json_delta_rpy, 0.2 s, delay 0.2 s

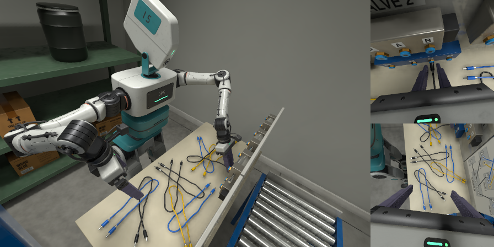R 374 -400 249, 12 38 -92, 96 -30 0, 128. L 607 65 67, 48 -1 -87, -3 -100 0, 28. Base. Camera 672 -615 764, -40 70 -59, 81 58 14

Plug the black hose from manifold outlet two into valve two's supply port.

{"left": {"position": {"x": -21.5, "y": 3.9, "z": 27.3}, "rotation": {"roll": 0.0, "pitch": -0.1, "yaw": 1.9}}}
